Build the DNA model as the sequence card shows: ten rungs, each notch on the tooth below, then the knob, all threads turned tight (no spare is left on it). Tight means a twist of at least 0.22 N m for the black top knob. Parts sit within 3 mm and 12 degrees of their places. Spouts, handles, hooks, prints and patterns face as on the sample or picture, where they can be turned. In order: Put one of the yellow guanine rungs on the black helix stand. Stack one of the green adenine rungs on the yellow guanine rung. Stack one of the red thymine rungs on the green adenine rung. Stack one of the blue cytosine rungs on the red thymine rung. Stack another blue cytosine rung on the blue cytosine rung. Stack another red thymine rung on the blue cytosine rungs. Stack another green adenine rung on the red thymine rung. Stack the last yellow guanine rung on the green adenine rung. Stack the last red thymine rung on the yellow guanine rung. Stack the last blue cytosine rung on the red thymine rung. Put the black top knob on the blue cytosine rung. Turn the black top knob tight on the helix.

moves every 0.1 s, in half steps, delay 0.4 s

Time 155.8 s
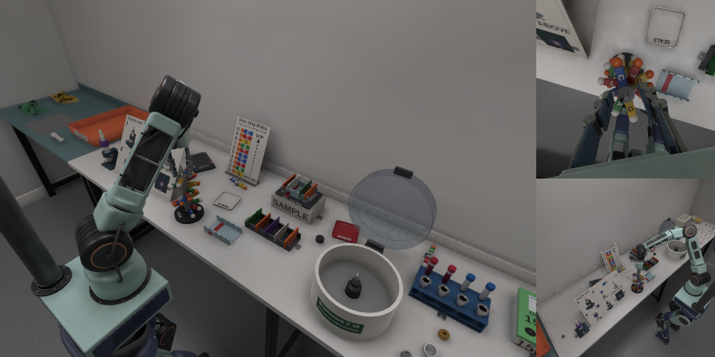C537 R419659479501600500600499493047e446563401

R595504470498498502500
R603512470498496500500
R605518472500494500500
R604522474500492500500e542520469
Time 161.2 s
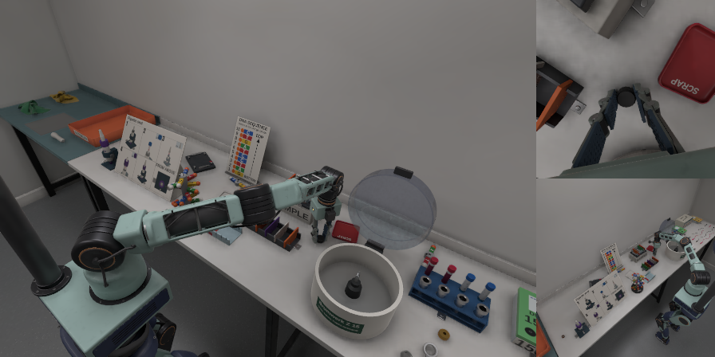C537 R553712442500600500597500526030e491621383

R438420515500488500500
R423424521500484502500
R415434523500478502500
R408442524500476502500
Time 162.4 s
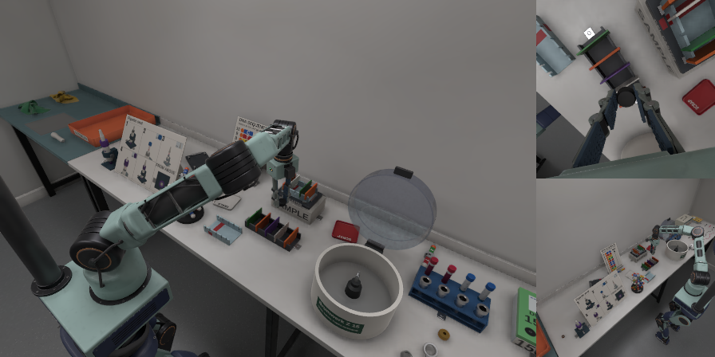C537 R506671455502600500580498560030e479585372

R400462527500476502500
R401462529500476502500
R399464531500474502500e479482525
R397466528498474502500e481486529
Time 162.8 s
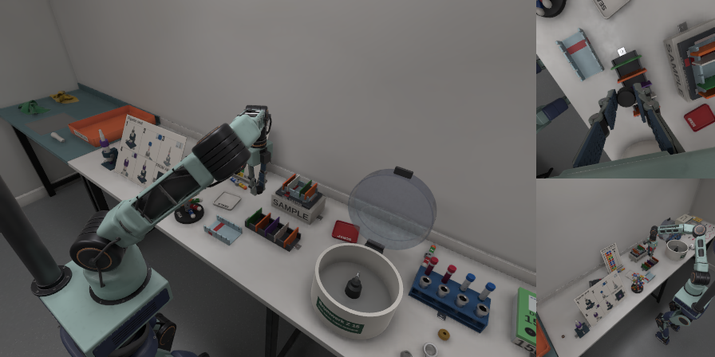C537 R487664460501600500569499572030e473577374

R399466529500476500500e478486533
R397468530500476502500
R395470530500476502500
R399474531500476500500
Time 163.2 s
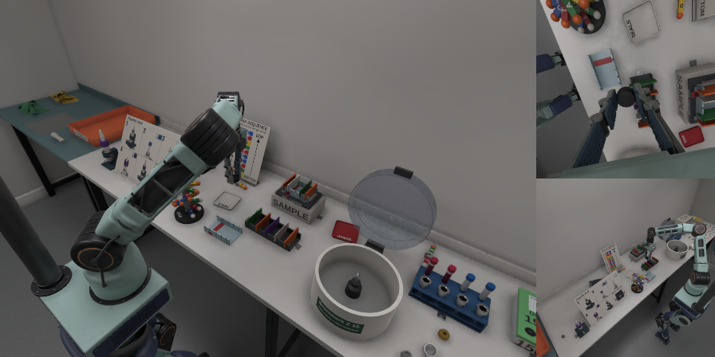C537 R465656466501600500554499584030e468572379

R397478530500476500500e475496546
R395484532500476502500e476502553
R399492533500478502500e474504554
R410506528502486502500e474504552
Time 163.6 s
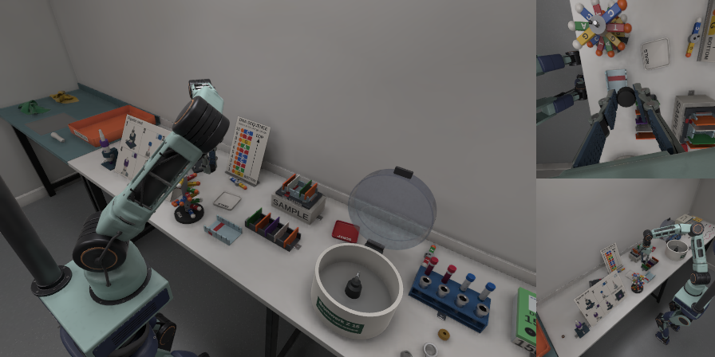C537 R442649473501600500538500592030e462569387

R425518523502492500500e478506545
R453524514
R479522506
R494514501
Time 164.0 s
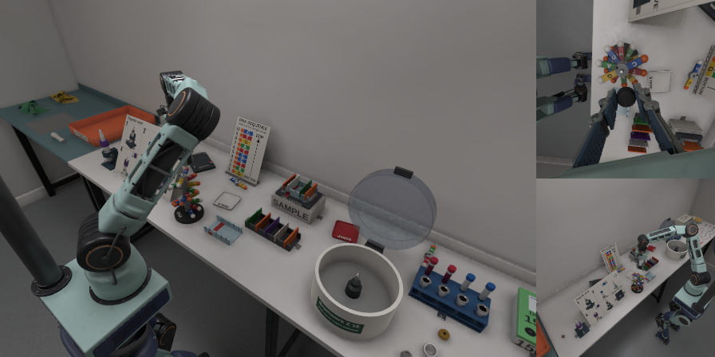C537 R420648480501600500524500597030e456569399

R500504500
hold
hold
R509504496
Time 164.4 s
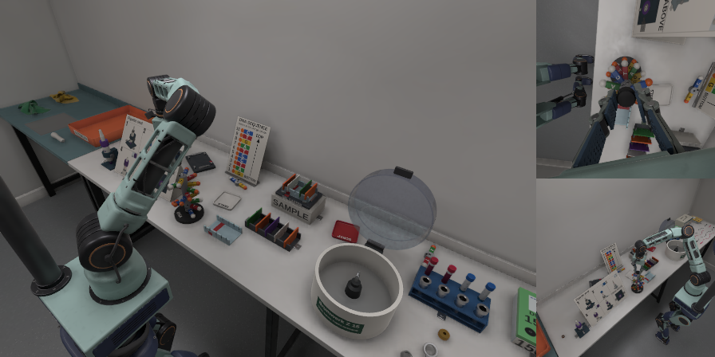C537 R413652481501600500522500597030e454571404

R516510491
R518518489
R518522491
R511520496
R502518498
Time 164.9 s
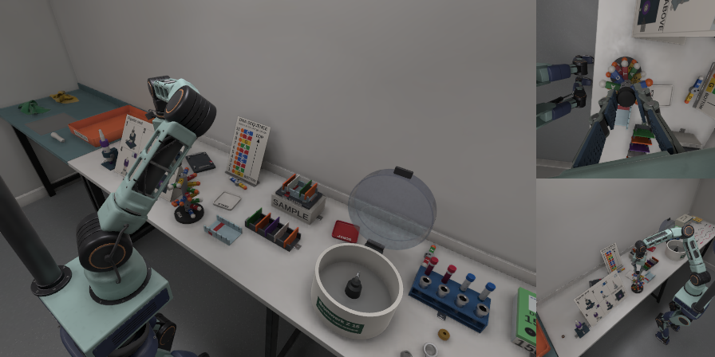C537 R415653481501600500522499597030e455571403

R498516500
R500516500
R502516500
R502514500
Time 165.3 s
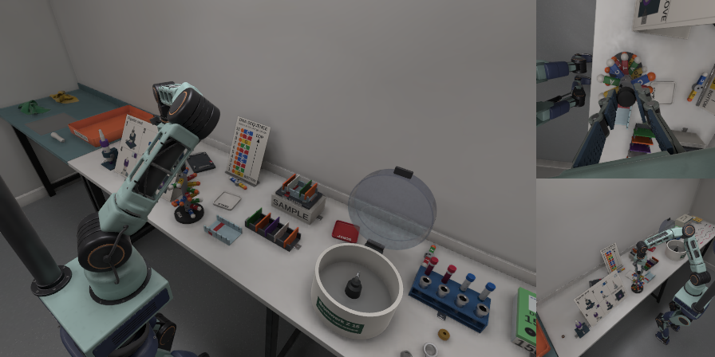C537 R417657479501600500522500597030e457572402

hold
hold
hold
R502502498500526500500
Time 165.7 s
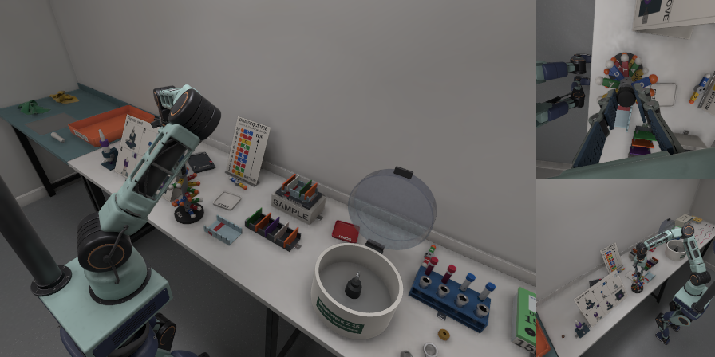C537 R417660480500600500522500597030e457572403

R502502498500554500500e485486495
R502504498500580500500
R500504498500592500500
R501504496498576500500
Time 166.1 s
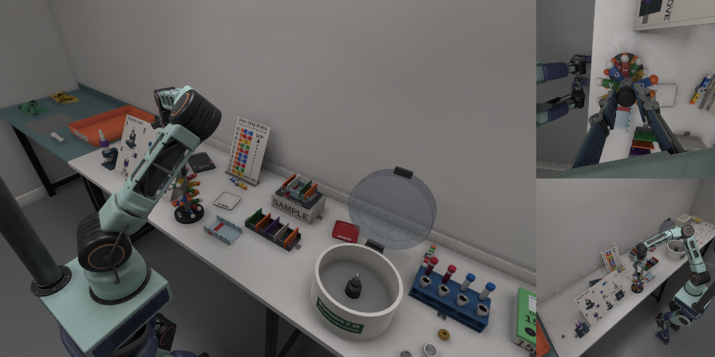C537 R417660480500600500524500597030e457572402

R501504496498550500500e484488497
R501504496498538500500
R499504494498536500500
R499504496498536500500
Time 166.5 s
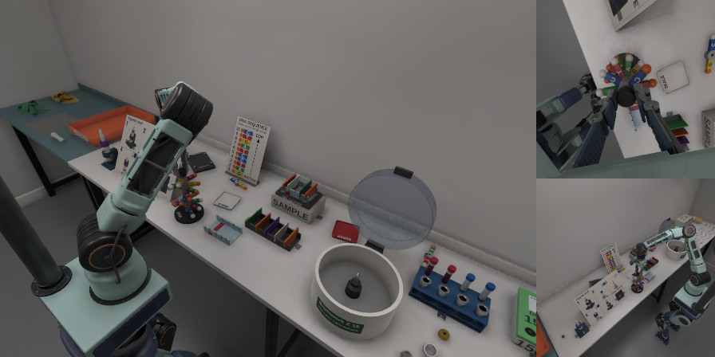C537 R417660480500600501573499568030e450566401

R499504494498540500500
R499504494498562500500e480486498
R499504494498588500500
R499504494498602500500
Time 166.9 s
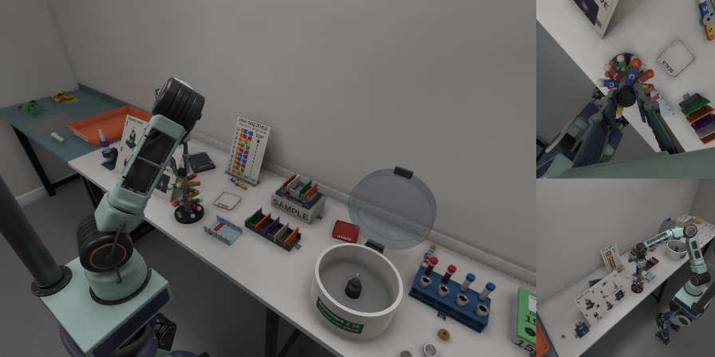C537 R418660480500600501590499544030e448564401

R497506493498606500500e464480498
R497506493498606500500
R497506495500606502500
R497506495500604502500
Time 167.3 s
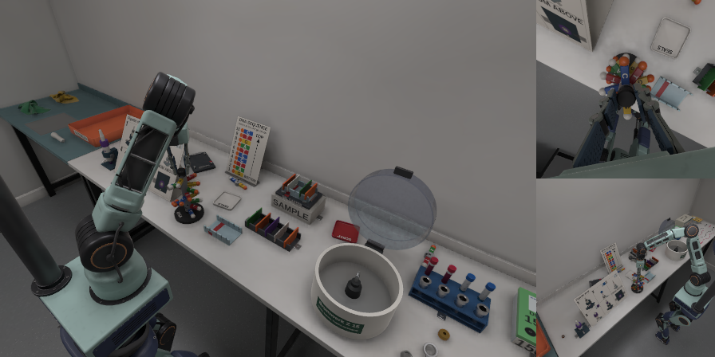C537 R418660480501600501600500493030e441560400

R495506495500606502500e473490501
R494506497500604502500
R494506499500600502500
R492506499500576502500
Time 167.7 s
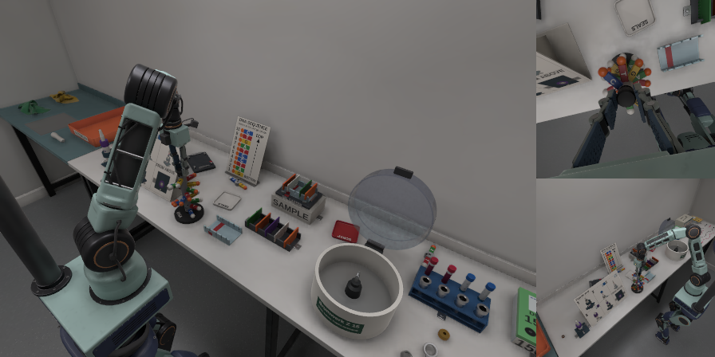C537 R418660480501600501566500425030e433556399

R492506501500550500500
R492506501500538502500
R494506501500536502500
R494506501500534502500
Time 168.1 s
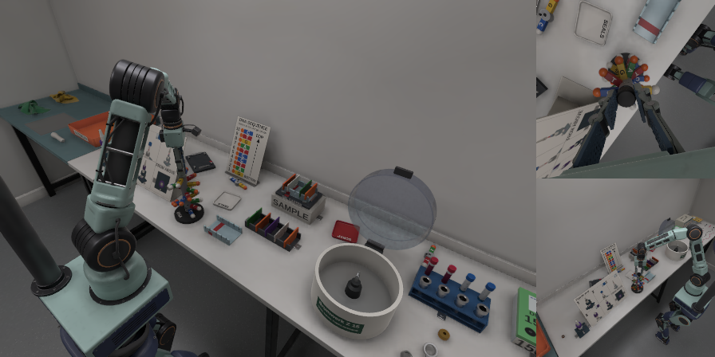C537 R418660479501600501498501400030e428554399

R492506501500538500500
R492506501500562500500e491500503
R494506501500588500500
R494506501500584502500
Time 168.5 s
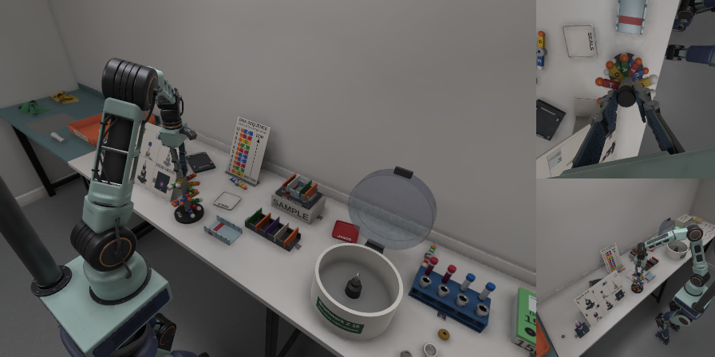C537 R418660479501600500470501405030e426554399

R493506503500566500513
R493506503500538500500
R493504503500514500500
hold
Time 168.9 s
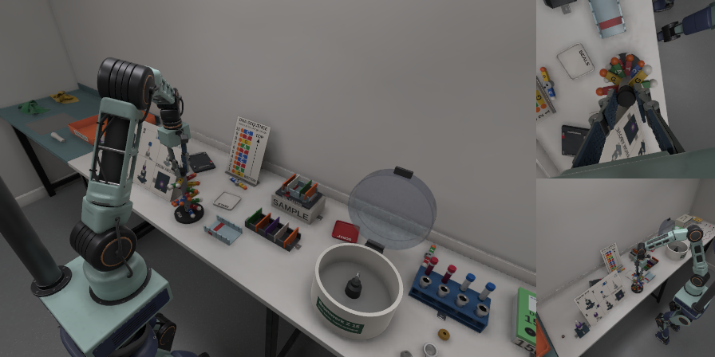C537 R418660479501600500427500431030e423553400

hold
R500500500
hold
hold
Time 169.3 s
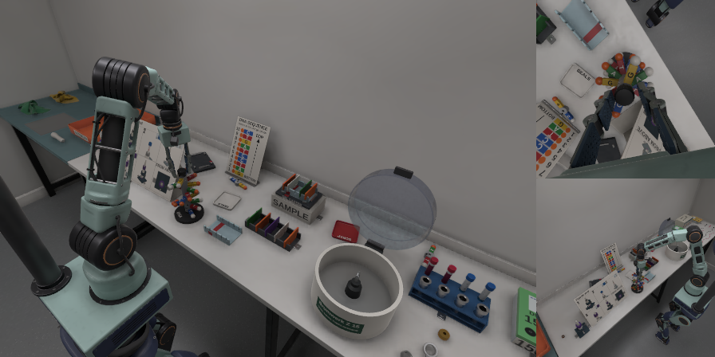C537 R417661479500600500413500450044e422553400

R500500500500474500500
R500500500500444500500
R500500498500418500500
R500500498500402502500e527506497
R502500500500396502500
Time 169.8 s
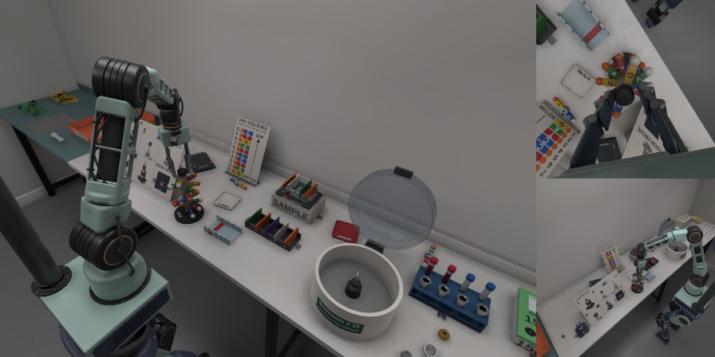C537 R417661480501600500417500444044e422553400

R502500500500396500500
R498500500500394500500
R500500498500394500500e533510500
R502500500500394500500
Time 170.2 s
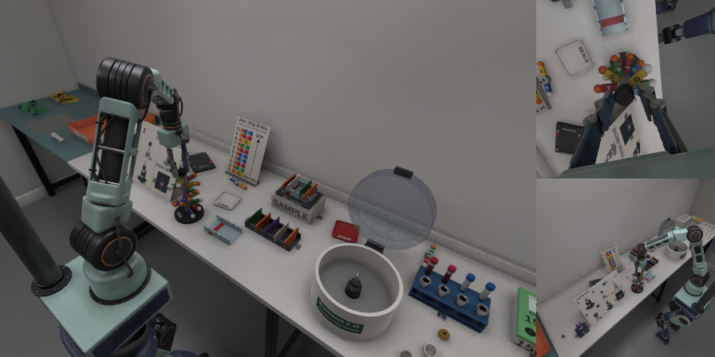C537 R417661479500600500462500407044e427554400

R502500500500396500500
R500500500498394500500
R500500498498394502500e540518503
R502500500500394502500
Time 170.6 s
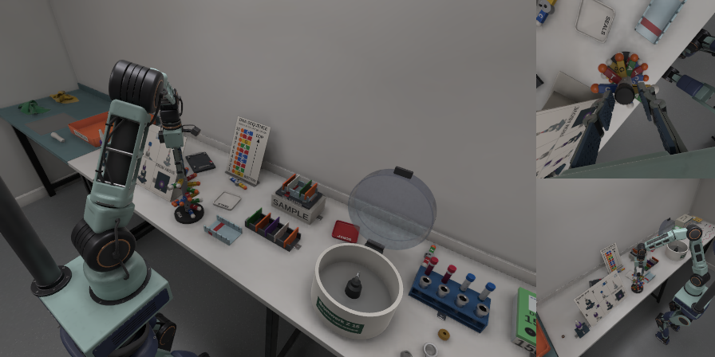C537 R418661479501600501548500412044e433556399

R502500500500396500500
R498500498500394500500e540524503
R500500498500394500500
R502500500500394500500
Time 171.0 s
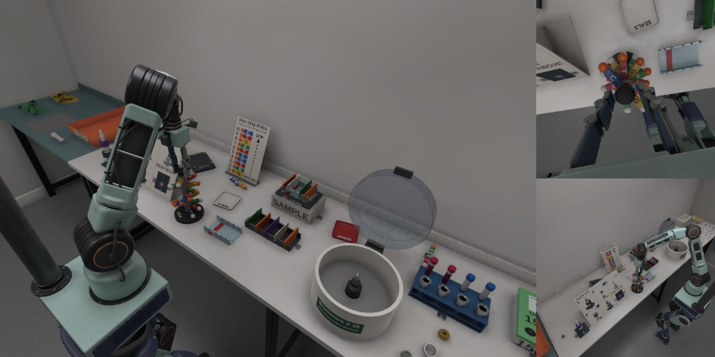C537 R418661479500600500593500464044e440559399

R500500500498394500500e543532510
R500500500498394500500
R502502500500396500500
R500500500500396500500e539538507
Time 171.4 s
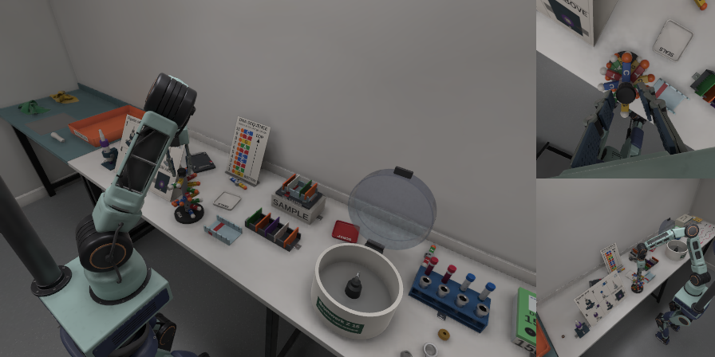C537 R418661479500600501591500542044e449564400

R500500500500394500500
R502500500500394500500
R500500500500394500500e532540512
R498500500500394500500
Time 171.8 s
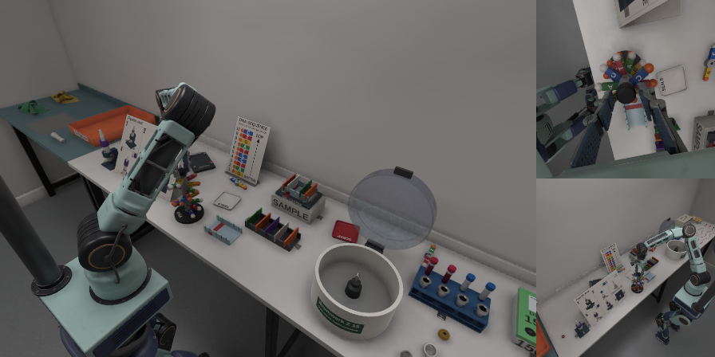C537 R418661479500600500525500597044e458572402

R500502500500394500500e528544513
R500500500500396500500
R500500500500396500500
R500500500500396498500e520540516
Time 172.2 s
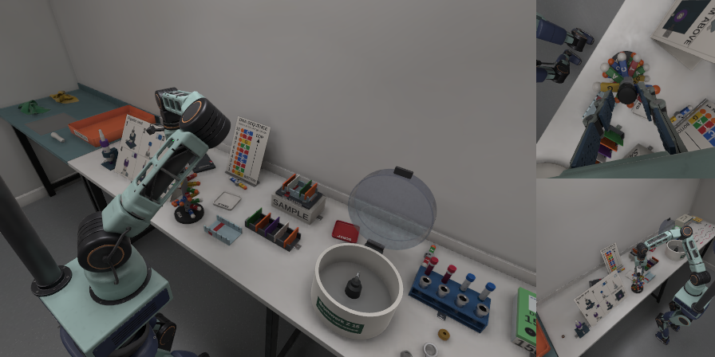C537 R418661479500600500447500585044e465581404

R500500500500398498500
R500500502498412500500
R498500500498430500500
R498500500500462500500e505516505
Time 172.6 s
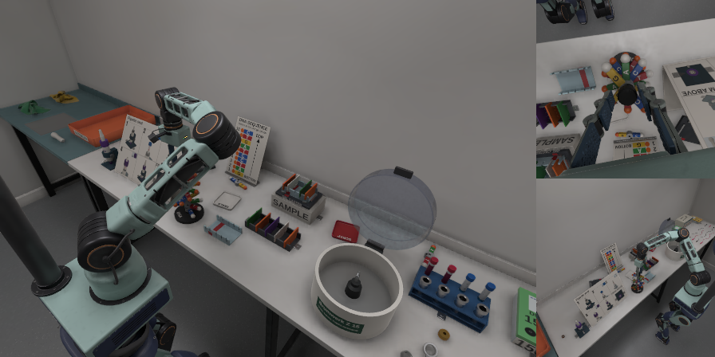C537 R419661479500600500405500532044e470590406

hold
hold
R500502500500500500478
hold
